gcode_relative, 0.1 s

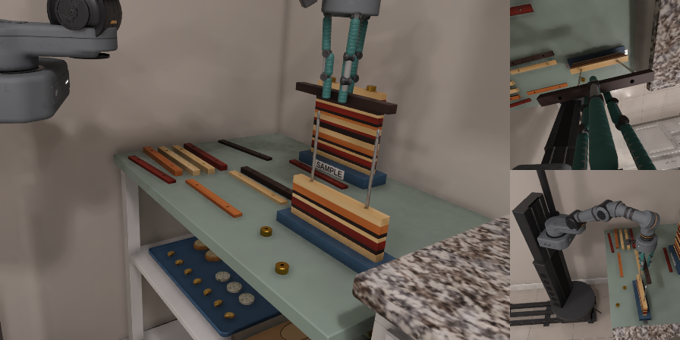R 669 -145 301, -1 -1 -100, 78 -62 -1, 32. Base. Camera 312 -924 442, 24 91 -34, 97 -23 5

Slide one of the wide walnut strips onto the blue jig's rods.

G91 G1 X2.4 Y-9.0 Z-0.9 A0.0 B0.0 C0.0 S23.0
